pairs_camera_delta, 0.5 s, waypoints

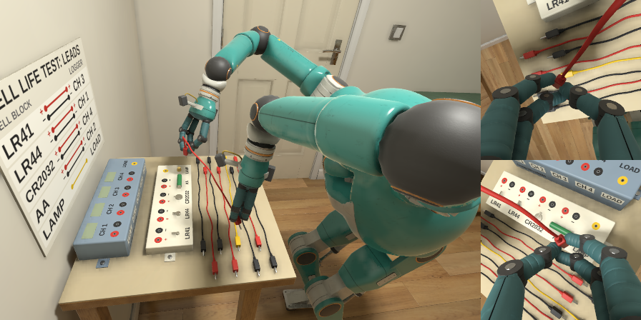R -147 -36 763, -36 93 7, -68 -32 66, 0, tips 0 -8 145, 12 12 147, -12 -1 143. L 0 121 595, -24 88 40, 17 -37 91, 0, tips 0 7 143, 12 -14 147, -12 1 144. Base. Camera 526, 8 -83 -55

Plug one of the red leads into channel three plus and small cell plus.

R: position x=-70 y=+28 z=-53 rotation rx=-8.0 ry=+3.9 rz=+5.5 thumb thumb_x=+0 thumb_y=+22 thumb_z=-13 index index_x=+0 index_y=-28 index_z=-15 middle middle_x=+0 middle_y=-11 middle_z=-7 | L: position x=-49 y=+1 z=-18 rotation rx=+18.0 ry=-20.5 rz=+9.9 thumb thumb_x=+0 thumb_y=-11 thumb_z=-6 index index_x=+0 index_y=+13 index_z=-5 middle middle_x=+0 middle_y=+6 middle_z=-4 | base forward=+0 left=+0 turn_left=+0.0
